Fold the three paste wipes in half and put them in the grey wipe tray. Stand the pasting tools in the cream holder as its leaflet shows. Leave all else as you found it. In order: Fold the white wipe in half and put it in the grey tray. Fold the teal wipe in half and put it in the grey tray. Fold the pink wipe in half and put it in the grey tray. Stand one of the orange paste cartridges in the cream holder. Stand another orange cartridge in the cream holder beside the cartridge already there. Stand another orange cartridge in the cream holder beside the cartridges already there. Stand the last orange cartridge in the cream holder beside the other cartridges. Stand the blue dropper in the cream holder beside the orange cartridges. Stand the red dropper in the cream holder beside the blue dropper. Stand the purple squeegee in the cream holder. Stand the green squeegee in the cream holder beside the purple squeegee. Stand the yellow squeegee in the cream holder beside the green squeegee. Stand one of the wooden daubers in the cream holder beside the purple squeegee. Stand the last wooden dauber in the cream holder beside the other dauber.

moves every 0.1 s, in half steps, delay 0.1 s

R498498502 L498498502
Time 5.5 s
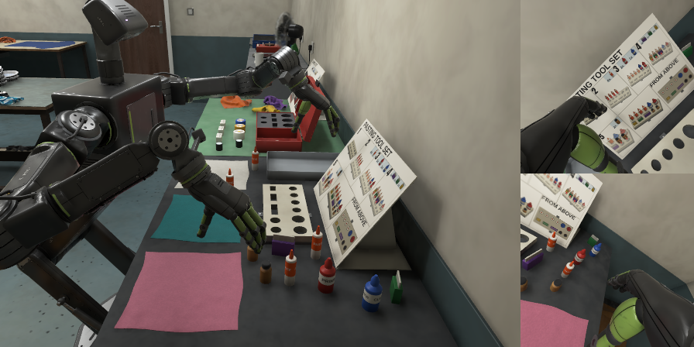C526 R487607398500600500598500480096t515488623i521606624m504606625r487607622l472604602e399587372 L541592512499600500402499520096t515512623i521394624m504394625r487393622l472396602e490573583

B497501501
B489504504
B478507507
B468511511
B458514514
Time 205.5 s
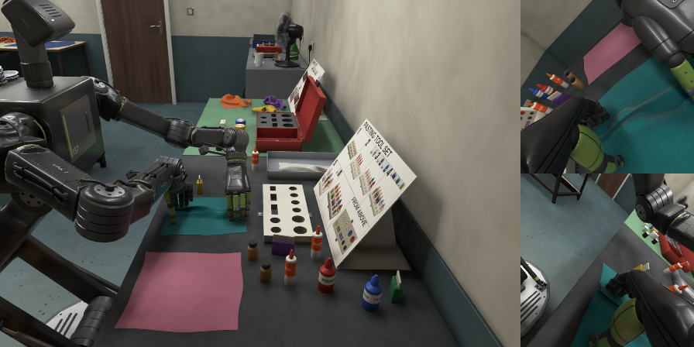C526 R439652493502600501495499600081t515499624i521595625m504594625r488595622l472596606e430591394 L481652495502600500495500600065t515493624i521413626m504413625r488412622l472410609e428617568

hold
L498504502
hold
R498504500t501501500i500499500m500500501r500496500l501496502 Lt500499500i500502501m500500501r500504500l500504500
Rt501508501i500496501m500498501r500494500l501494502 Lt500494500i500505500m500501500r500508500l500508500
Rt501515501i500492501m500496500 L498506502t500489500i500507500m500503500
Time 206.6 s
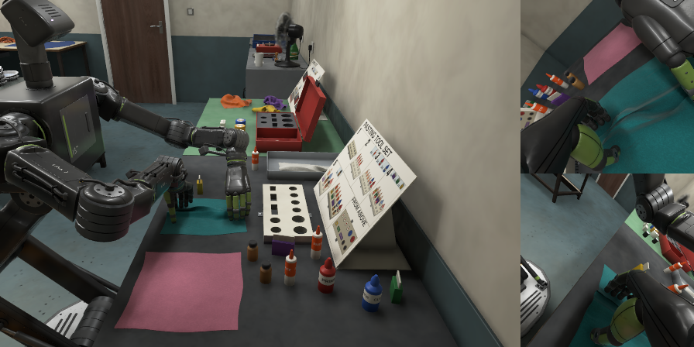C526 R439652492502600500495500600062t515510625i521586626m504587625r488587622l473589609e430590395 L481652494502600500495501600042t516477624i521420625m504420625r488423622l472421609e428617568

R498502504m500496500r500495500l500495500 Lt499508501i500501500m500499501r500497500l500497500
Rt500508499i500494499m500495500r499494500l500494500 Lt499512501i500498500m500497501r500494500l500495500
Rt500504499i500494499m500495500r499493500l500493499 Li500498500l500495500
R498504500i500495499m500495500r500492500l500493500 Lt500508500
Rt500502500m500496500r500494500l500494500 Lt500507500i500499500m499498500
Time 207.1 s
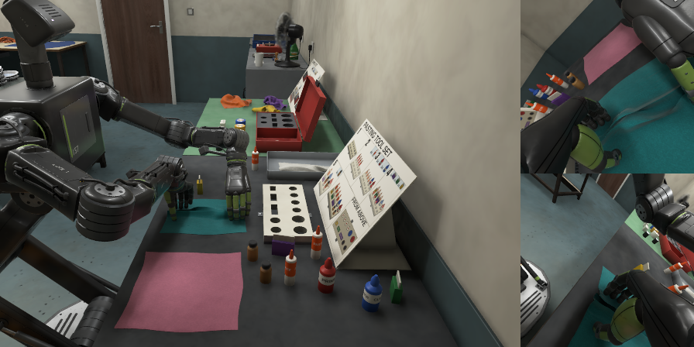C526 R439652493502600500494500600049t515517624i521579625m504581625r487579622l473580609e430590395 L481652495502600500495501600051t515485624i521418625m504419625r488418622l472416609e428617568

Rt500502500m500496500r500496500
Rt500501500 Lt500499500m499500500r500504500l500504500
Rt500499500i500502500m500501500r500502500l500503500 L498506502t501492500i500503500m500502500r500506500l500506500
Rt500494500i500506500m500505500r500509500l500508501 Lt501485499i500507500m500504500
Rt500491500i500508500m500507500r500512500l500510500 Lt501480497i500510499m500505499
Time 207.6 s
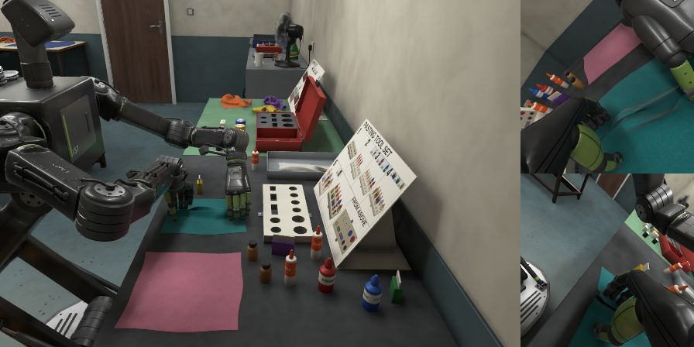C526 R439652493502600501494500600049t515516624i521580625m504580625r487577622l473580610e430591395 L481652495502600500495501600052t515486625i521418625m504420625r488423622l472421609e428617568

Rt500490500i500507500m500507500r500510500l500509499 Lr500502500l501502500
Rt500489500m500506500l500506499 Lt500493499m500504500r500504500l501504500
Rt500489500 L498504506t500501501m500503500r500505500l500505500
Rt500490500m500503500 Lt499517503i500499501m500496501r500494500l500494500
R498504498t500491500 Lt499516502i500497501m500494501l500493500
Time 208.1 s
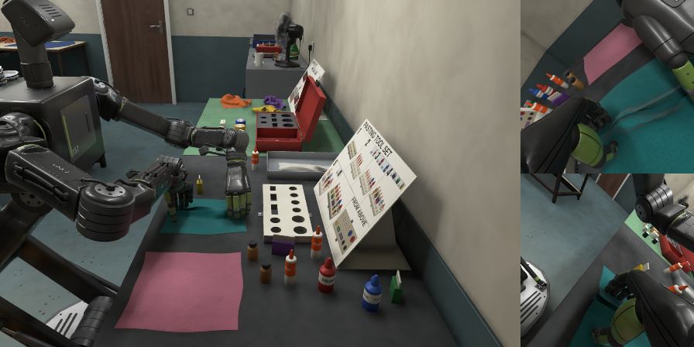C526 R439652493502600501495500600064t515508624i521586625m504587625r487587622l473590609e430591395 L481652494502600499495501600037t515475624i521422625m504424625r488426622l472424609e428617568

R498498500 L498498500500500500500l500493500
Lt500508500i500497500m500498500
Lt500505500
Rt500503500m500499500 Lt500503500
Rt500505500
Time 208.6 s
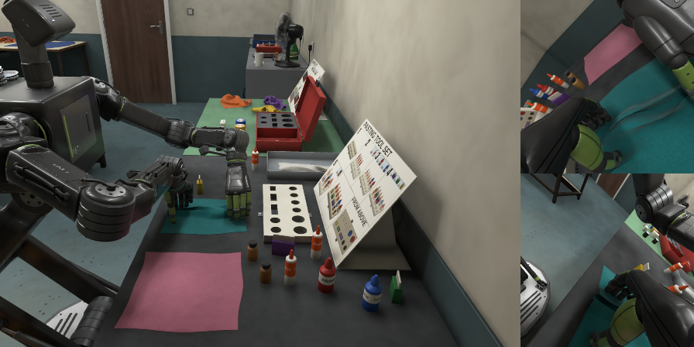C526 R439652493502600501494500600071t515502624i521587625m504589625r487587622l473589609e430591395 L481652494502600499495501600053t515487624i521419625m504419625r488419622l472417609e428617568

Rt500503500i500497500r500495500l500494500
Rt500510500i500493500m500496500r500494500l500493500
Rt500511500i500492500m500496500
Rt500507500i500497500m500498500r501500500l500501500 L498500500t501501500
Rt500497500i500505500m500503500r500506500l500505500 L498502500
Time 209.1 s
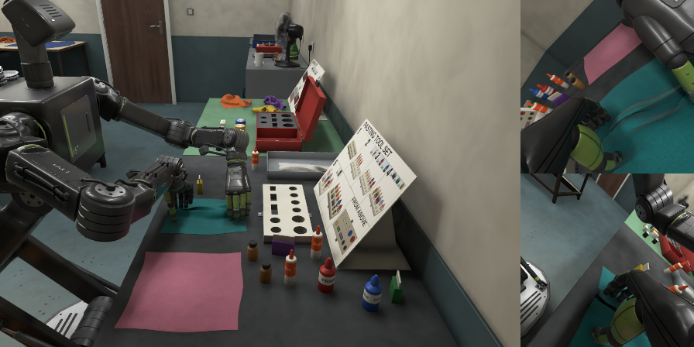C526 R439652493502600501495500600056t515512624i521580625m504585625r487581622l473582609e430591395 L481652494502600499495501600053t515487624i521419625m504419625r488419622l472417609e428617568

Rt500492500i500510500m500505500r500508500l500506500
Rt500491500r500507500l500507499
Rt500494500l500504499 L498504500i501500500
Rt500498500
hold
L498502502
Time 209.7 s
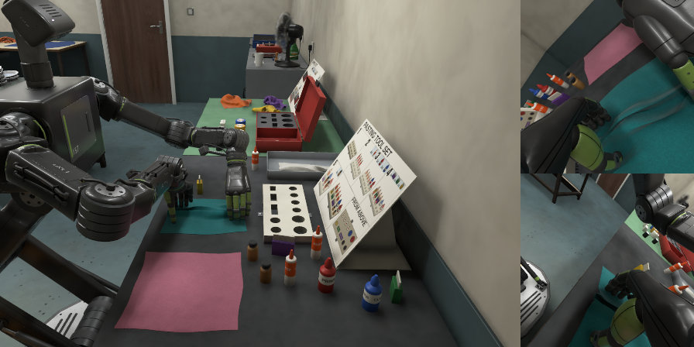C526 R439652493502600501494500600071t515504625i521589625m504589625r488590622l472592608e430591395 L481652494502600499495501600053t515487624i521419625m504419625r488419622l472417609e428617568

R500500500 Li499500500
R500502500t500501500i500498500r500494500l500496501 Lt500499500i500501500r500505500l500505500
R498504500t500506500i500496500m500498500r500493500l500494501 Lt500494500i500503500m500502500r500506500l500506500
R498504498t500511500i500493500m500497500 L498504502t501489499i500506500m500503500
Rt500515500i500493500m500496500l500497500 Lt501486498i500508499m500504499
R500504498t501515500i500494500m500495500r500498500l500498500 L498504504t501487498i500508499m500504499r500502500l500502500
R498504498t501514499i500495500m500494500r500497500l500497500 Lt500491499i500509499m500504500r500504500l500504500
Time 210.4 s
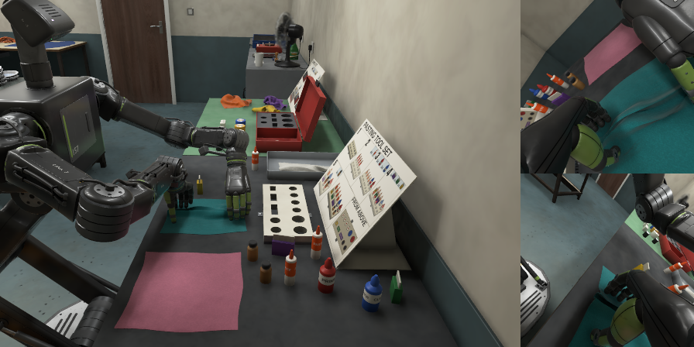C526 R439652493502600500495500600063t515508625i521582625m504587625r488583622l472585609e430591395 L481652494502600499495501600039t516477623i521422625m504423625r488425622l472423609e428617568

R498502500t501514499i500495500m500495500r500496500l500497500 Lt500494499i500509499m500504500r500504500l500504500
R498502500t500514499i500495500m500494500r500495500l500496500 Lm500504500r500504500l500504500
Rt500512499i500493500m500493500r500494500l500495500 L498504508t499506502i500499501m500499501r500502500l500502500
R498502498t500508499r500494500l500494500 Lt499510502i500500501m500500501r500497500l500497500
Rt500504500m500496500 Lt499505501i500500501r500501500l501501500
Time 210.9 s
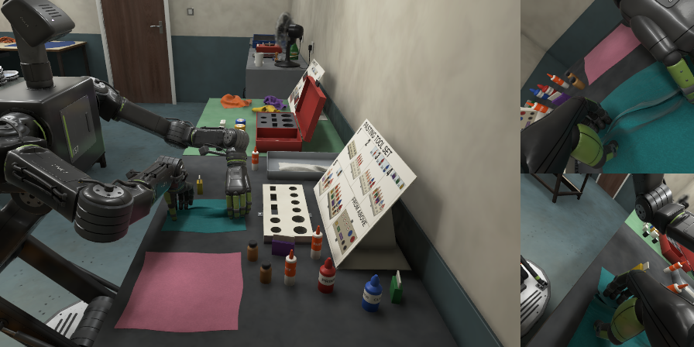C526 R439652492502600500494500600042t515521624i521576625m504579625r488576622l472578609e430590394 L481652495502600499495502600032t515473623i521425625m504426625r488430622l472428609e427617568

R498504496t500499500i500499500r500499500l500499500 L498504506t500505501i500504500m500502500r500498500l501498500
Rt500495501i500501500r500502500l500502500 Lt500502501i500502500m500501500r500503500l500503500
Rt500493501i500501500r500503500l500504500 L498504506t501496499i500505499m500502499r500503500l500503500
R498504494t499495501i500499500m500498500r500501500l500501500 Lt501490498i500508499m500503499
Rt499494501m500497500 L498504506t501488497i500509498m500504499
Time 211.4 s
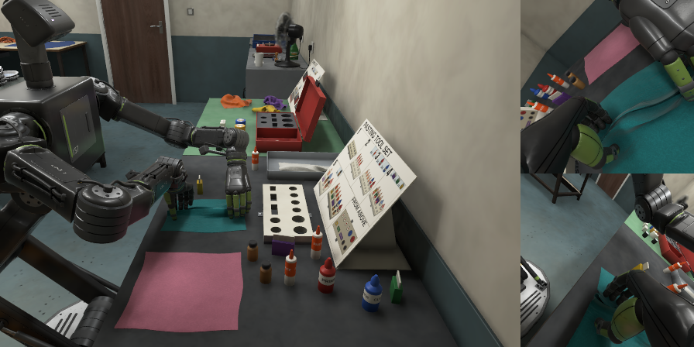C526 R439652492502600501494499600039t515523624i521576625m504577625r488576622l472578610e429591394 L481652495502600499495501600033t515475624i521425626m504428625r488431622l472429609e427617568

R498504494t500497501i500499500m500499500r500496500l500496500 L498504506l500501500
R498504494t500503500i500497500m500499500r500495500l500495500 Lt500494499i499508499m500502500r500502500l500502500
R498504492t500508498i500494499m500498499 Lt500501501i500504500r500503500l500502500
Rt501511498i500492499m500497499r500497500l500497500 L498504506t499510503i500498501m500499501r500502500
R498504496i500492499m500496499 Lt500504502i500501500m500501500r500502500l500502500
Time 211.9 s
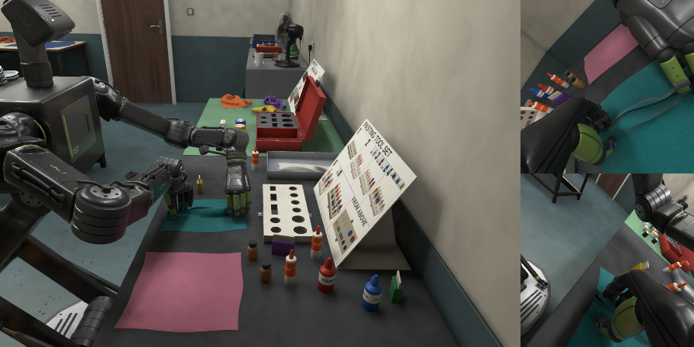C526 R439652491502600501495499600032t515528623i521575625m504575625r488571622l472573609e429591393 L481652496502600499495501600019t516465622i521431625m504432625r488434622l472432609e427617569

R498504496t500506499i500492499r500498500l500498500 L498504506t500496499i500504499m500502499
R498504494t500504499i500492499m500497500r500498500l500497500 L498504506t501489497i500507499m500504499
Rr500497500 Lr500501500l500501500
R498504494t500502500i500492499m500497500l500498500 L498504506r500501500
R498504494t500502500r500498500l500498500 Li500506499m500501500r500502500l500502500
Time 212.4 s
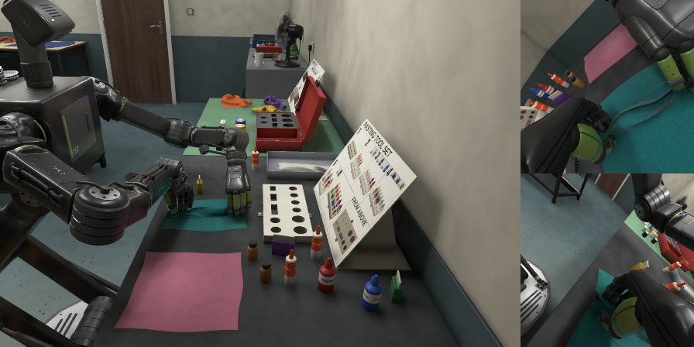C526 R439652490502600501495499600019t516537621i521570625m504570624r488567622l472569610e428591392 L481652496502600499495502600012t516460621i521431625m504435624r488435622l472434610e427617569

R498504494t500502500i500493499m500498500r500498500 L498504506t500499500m500501500
R496504494t500503500i499493499m500498500l500498500 L498504506t500499500i500506499
R496504494r500498500l500498500 L498504506m500501500r500501500
R498506494t500503499i500493499m500498500r500498500l500498500 L498504506t500498500i499506499m500501500r500501500l500501500
R498506494t500503499i500492499m500498500r500498500l501498500 L498504506m500501500r500502500
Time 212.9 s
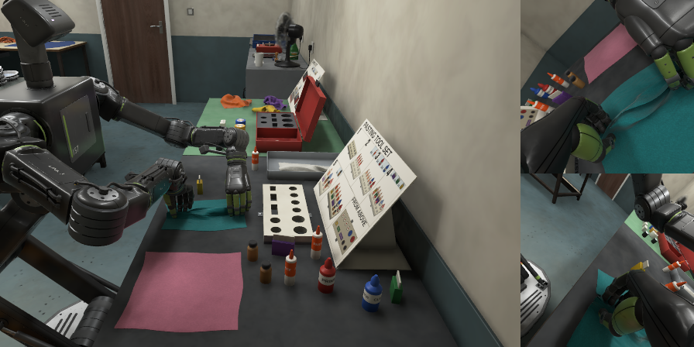C526 R439652490502600502494499600014t516539622i521568625m504567624r488564622l472566610e428591392 L481652497502600499495502600009t516459621i521434625m504436624r488437622l472435609e427617569

R498504492r500498500l501498500 L498504508m500501500l500501500
Rm500498500 Lt500498500i500506499m500502500l500502500
R498506494t500502500i500492498r500498500l500498500 L498506506r500502499
R498506494t500503499i500492498
R498504492m500498500 L498504506t500498500i500506499m500502500r500502500l500501500
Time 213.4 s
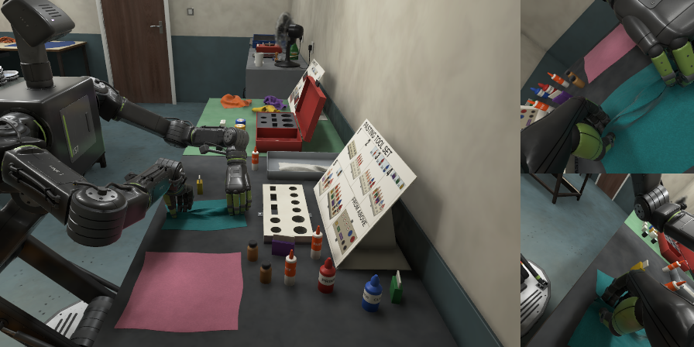C526 R439652489502600502494498600011t516540622i521566625m504565624r488562622l473564610e428591391 L481652497502600498495502600005t517457621i521435625m504438624r488439622l472438609e427617570

R498504492t500503499r500498499l500499500 L498504508
R498506494 Li500507499r500502500l500501500
Ri500494499 Lt499498499m500502500l500502500
R498504494t500503499 Li500507498r500502500
Rr500499500 Lt499497499i500507498m500502500r500502500
Ri499493498l500499500 Ll501501500
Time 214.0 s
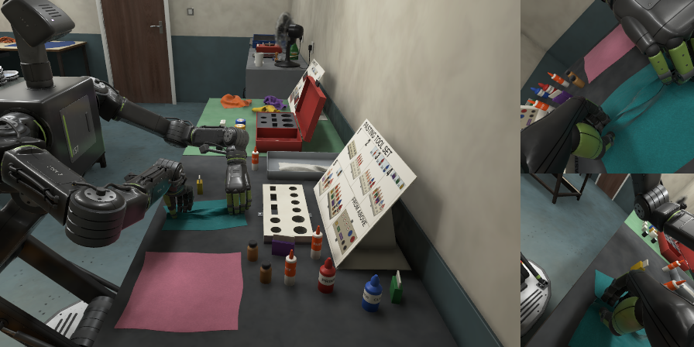C526 R439652489502600502495499600009t516541621i521564625m504564625r488561621l473563610e427591390 L481652498502600498495502600002t517456621i521437625m504440624r488441622l472440609e427617570

Rt500503499m500498499
hold
Lr500501500
R498506498 Lm500502499
hold
R498504496
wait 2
R498502498 L498502504
R498490498 L498490504
R498476498 L498476504
R496460500r500499500 L500458502t500497499l500501500
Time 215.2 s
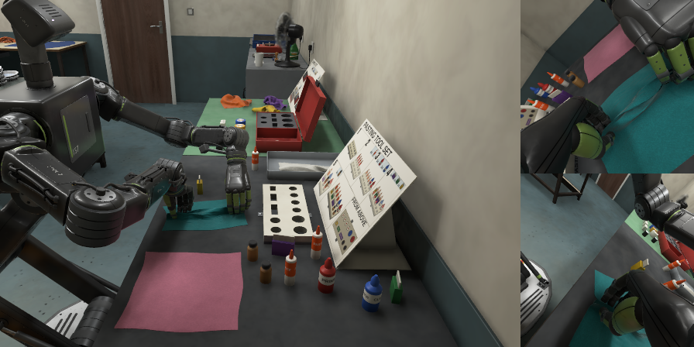C526 R439651488502600501495499600006t516541621i521561624m504563624r488561622l473562610e427589390 L481651498501600499495501600001t516456621i521439625m504441624r488442622l473441609e427616571

R494448502t501504499m500499500 L498446500i500505499
R496442504500502500500 L498440496500502498500r500501500
R496442506500504500500r500499500 L498440492
R496442510500504500500m500499500l500499500 L500440490500502498500t500496499m500502500
R494440512500504500500 L500440490500504498500
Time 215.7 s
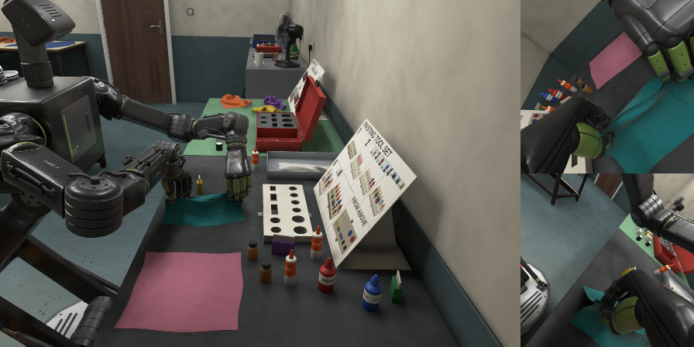C526 R439637489502600501497499600004t516542621i520560624m504562624r488560622l473562610e428582390 L481637497502600499496501600001t516456622i521440625m504441624r488443622l473442609e431610570

R496440514498504500500i500497499r500499500e510460508 L500440490500504496500
R494440514498504500500m500499500 L498442494t500495498i499505498m500503499r500501500l500501500
R494440514 L498438498500502496500
R494438514t500503499r500499500 L498438502
R496434514 L496434504500500496500
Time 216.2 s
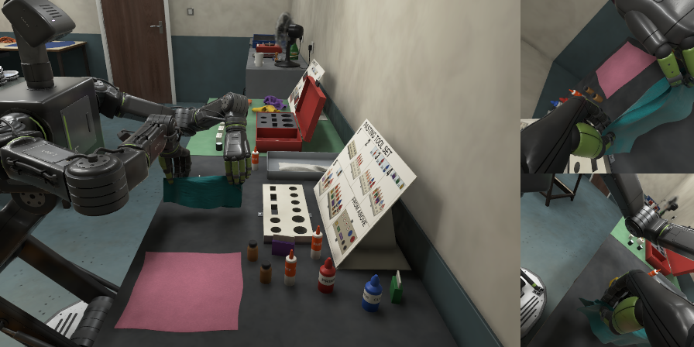C526 R438622492502600500500500600004t516542621i521560624m504562624r488560622l472561609e430575392 L481623495505600499498501600000t516456622i521440625m504441625r488444622l473442609e434604568

R496434514500500498500 L496432508500500496500
R494434514i500496499 L496432514502500496500
R494436516500500496500 L494436516502500496500
R494442518e504460520 L494442520502500494500
R494450522500500498500t501504499r500499499l500499500 L494450522502500494500
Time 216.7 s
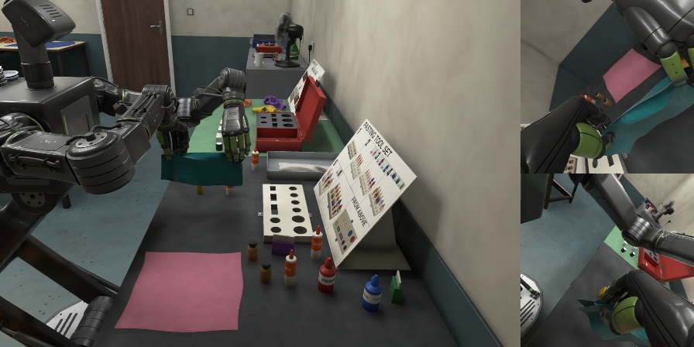C526 R437604496504600500500500600004t515542621i521559624m504562624r488559622l472561609e432563398 L481604499510600500499500600000t516456622i520440625m504441625r488444622l473443609e437594569

R496462526500500498500 L496460526
R496474532500500498500 L496472530500500496500
R496478542500500498500m500498499r500499500 L498478540
R497482550500500498500 L497482550500500496500
R497486554500500498500 L495486554
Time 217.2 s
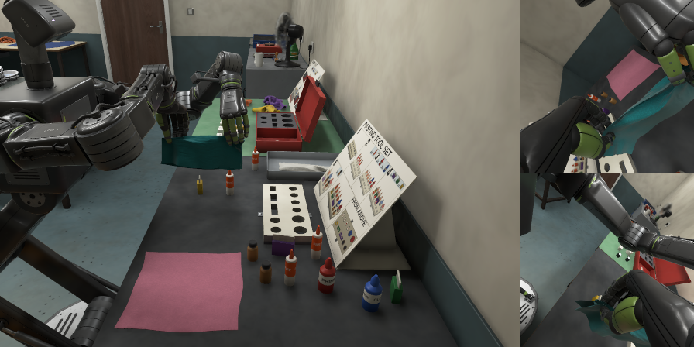C526 R437596504506600500500500600004t515543622i521560624m504562624r488559621l472560609e434558405 L481596506513599501499499600000t516456622i520440625m504441625r488444622l473443609e436591573

R497490554m500499500 L497490554500500498500
R496494546502500498500 L496494546
R498496534 L498496534500500498500
R498498516500500498500 L498498516
R498498502
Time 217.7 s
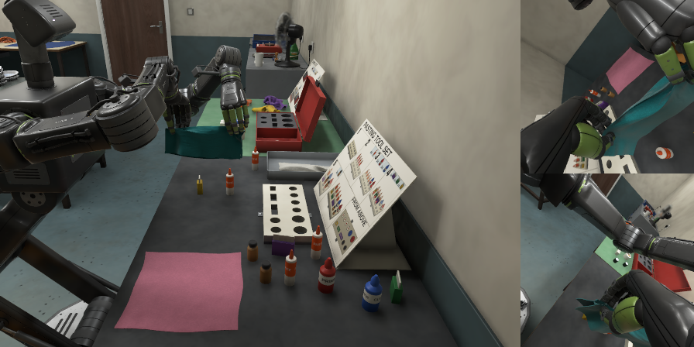C526 R436594517507600500499500600003t515542622i521560624m504561624r488558622l472560609e438556417 L480594519516599500499500600000t516456622i520440625m504441625r488444622l473443609e432591582

hold
hold
hold
hold
hold
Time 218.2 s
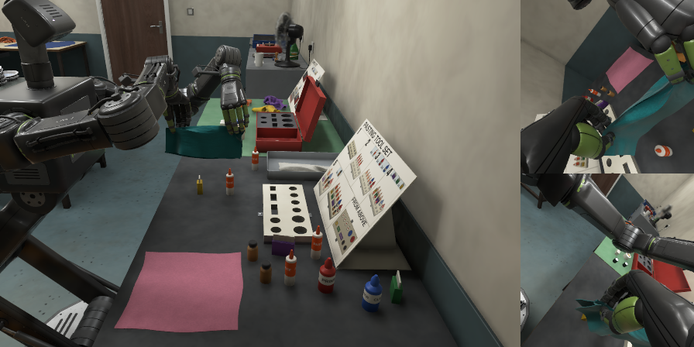C526 R436594518507600500500500600003t515542622i521560624m504561624r488558622l472560609e438555418 L480594520516599500499500600000t516456622i520440625m504441625r488444622l473443609e432591582

R498498496
hold
hold
hold
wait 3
B505504500
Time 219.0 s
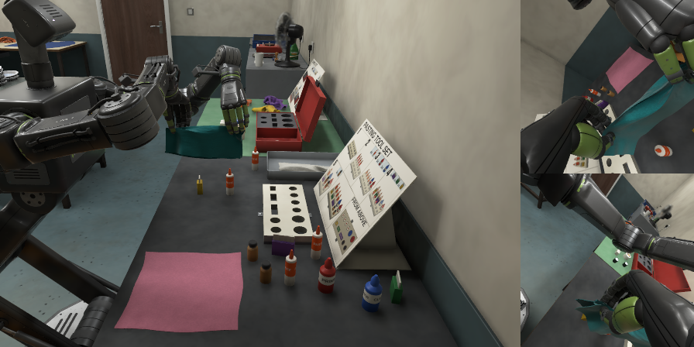C526 R436594518507600500499500600003t515542622i521560624m504561624r488558622l472560609e438555418 L480594520516599500499500600000t516456622i520440625m504441625r488444622l473443609e432591582

B514512501
B524520501
B532527501
B540534502
B545538502
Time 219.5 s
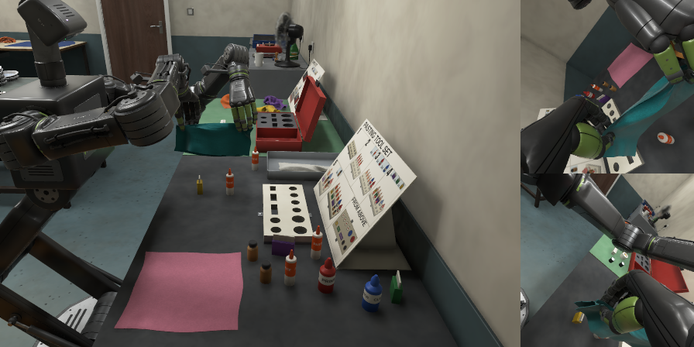C526 R445593525508600500499500600003t515542622i521560624m504561624r488558622l472560609e447555426 L489594527516599501498499600000t516456622i520440625m504441625r488444622l473443609e441591590

B548540502
B548541502
B547541502
B544538502
B539533502
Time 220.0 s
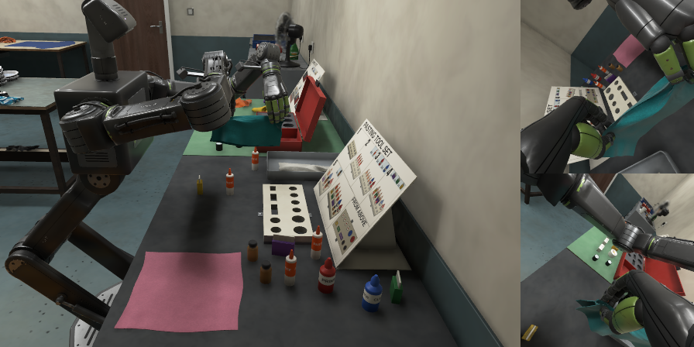C526 R471594548507600500499500600003t515542622i521560624m504561624r488558622l472560609e473555448 L515594550516599501498500600000t516456622i520440625m504441625r488444622l473443609e466591612

B533527502
B524520501
B514512501
hold
hold
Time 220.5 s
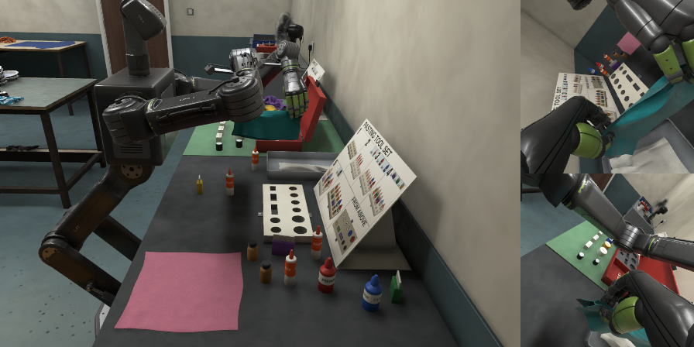C526 R487594562507600500498500600003t515542622i521560624m504561624r488558622l472560609e489555461 L530595565515599500497500600000t516456622i520440625m504441625r488444622l473443609e481591626

hold
hold
hold
hold
hold
